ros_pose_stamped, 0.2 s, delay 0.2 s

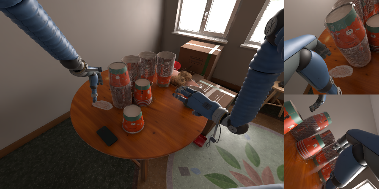R 691 -345 933, 77 6 -63, 44 67 60, 154, tips 27 -17 196, 37 167 198, 7 168 199, -22 169 194. L 794 238 1004, 0 0 -100, -100 0 0, 154, tips 26 17 196, 37 -167 198, 7 -168 200, -22 -169 194. Head -5 39. Camera 108 -8 1516, 77 -6 -64, -8 -100 0
right_pose: {position: {x: 0.6911, y: -0.3450, z: 0.9332}, orientation: {x: 0.356, y: 0.830, z: 0.200, w: 0.381}}
right_gripper: {position: 0.1536}
right_thumb: {thumb_x: 0.0265, thumb_y: -0.0174, thumb_z: 0.1964}
right_index: {index_x: 0.0371, index_y: 0.1672, index_z: 0.1984}
right_middle: {middle_x: 0.0067, middle_y: 0.1682, middle_z: 0.1993}
right_ring: {ring_x: -0.0220, ring_y: 0.1688, ring_z: 0.1938}
left_pose: {position: {x: 0.7939, y: 0.2381, z: 1.0043}, orientation: {x: 0.707, y: -0.707, z: -0.002, w: 0.001}}
left_gripper: {position: 0.1536}
left_thumb: {thumb_x: 0.0264, thumb_y: 0.0173, thumb_z: 0.1964}
left_index: {index_x: 0.0371, index_y: -0.1671, index_z: 0.1985}
left_middle: {middle_x: 0.0071, middle_y: -0.1677, middle_z: 0.1996}
left_ring: {ring_x: -0.0221, ring_y: -0.1686, ring_z: 0.1937}
head: {pan: -0.079, tilt: 0.685}

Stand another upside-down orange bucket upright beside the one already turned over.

right_pose: {position: {x: 0.6717, y: -0.2598, z: 0.9524}, orientation: {x: 0.539, y: 0.748, z: 0.371, w: 0.116}}
right_thumb: {thumb_x: 0.0265, thumb_y: -0.0168, thumb_z: 0.1963}
right_index: {index_x: 0.0369, index_y: 0.1667, index_z: 0.1988}
right_middle: {middle_x: 0.0066, middle_y: 0.1682, middle_z: 0.1993}
left_pose: {position: {x: 0.7937, y: 0.2383, z: 1.0045}, orientation: {x: 0.707, y: -0.707, z: -0.001, w: 0.000}}
